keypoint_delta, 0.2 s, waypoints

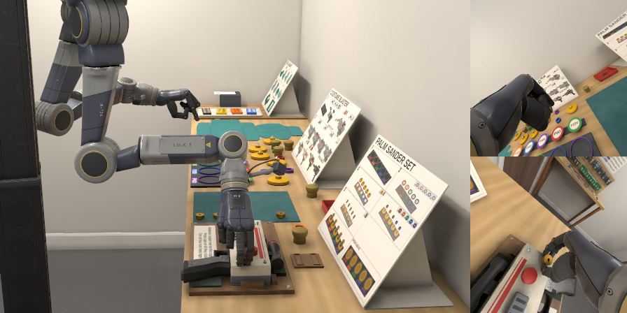R 23 552 1172, 0 100 1, 8 1 -100, 21, tips 14 28 124, 24 64 125, 6 66 125, -10 42 56, -22 42 51. L -120 395 1848, 64 77 3, -76 64 -3, 0, tips 21 -44 80, 17 -48 125, 6 -44 74, -10 -40 66, -22 -39 59. Base. Camera 614, 0 27 96, 100 -1 0

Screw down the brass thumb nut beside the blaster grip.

R498498502479500501520499496t500497500i500506499m500505500r500499504l500499503 L497500502501499499501499499t500500501i500500500m500500500r500500500l500500500 B500500500
